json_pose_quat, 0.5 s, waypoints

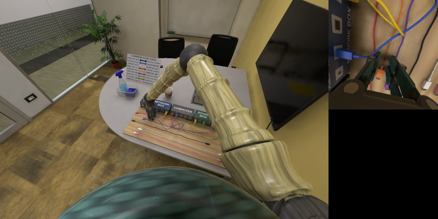R 798 -3 34, 0 0 -100, -83 55 0, 25. Camera 128 -13 887, 65 -10 -75, -15 -99 0
{"arm": {"position": [0.798, -0.003, 0.034], "rotation": [0.000, -0.473, 0.881, -0.001], "gripper": 0.025}}

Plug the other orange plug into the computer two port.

{"arm": {"gripper": 0.002}}
